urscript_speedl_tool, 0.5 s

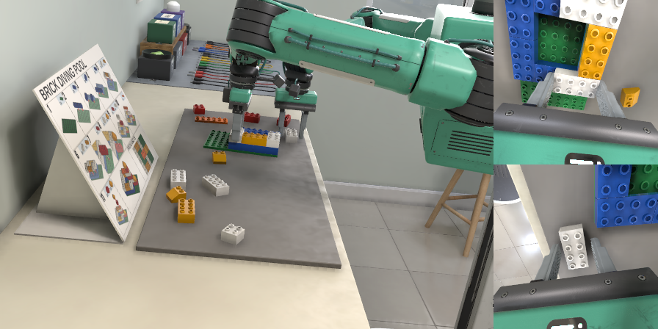R 176 495 1530, 0 100 -1, -100 0 0, 46. L 24 468 1414, -1 100 0, -10 0 -100, 62. Base. Camera 523, 4 37 93, 99 -10 0

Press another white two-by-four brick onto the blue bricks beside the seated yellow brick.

speedl(in_tool([0.000, 0.000, 0.001, 0.00, 0.00, 0.00]), a=5) # right
rq_move(240) # right
speedl(in_tool([0.002, -0.001, -0.002, 0.00, 0.00, 0.00]), a=5) # left
rq_move(73) # left
set_base([0.000, 0.000, 0.000])
